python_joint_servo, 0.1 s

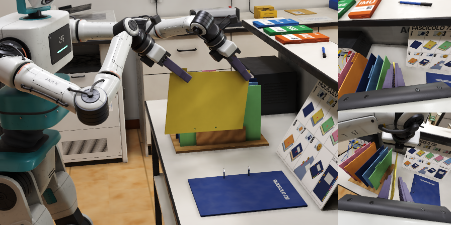R joints 69 20 -55 113 -135 87 44, 539 26 308, 62 40 -67, 52 -85 -4, 24. L joints 88 2 -70 44 -144 90 67, 733 145 276, 53 35 -77, 52 -85 -4, 4. Torso joints 380. Base. Camera 745 -1694 786, -14 93 -33, 99 14 -4
right.servo_j([1.201, 0.349, -0.967, 1.969, -2.357, 1.525, 0.769])
right.gripper.move(0.024)
left.servo_j([1.533, 0.030, -1.227, 0.775, -2.505, 1.564, 1.171])
left.gripper.move(0.004)
torso.move(0.380)
base.move(0.000, 0.000, 0.000)

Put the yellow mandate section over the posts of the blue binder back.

right.servo_j([1.197, 0.347, -0.972, 1.964, -2.365, 1.515, 0.768])
left.servo_j([1.536, 0.028, -1.223, 0.769, -2.500, 1.566, 1.166])
left.gripper.move(0.000)
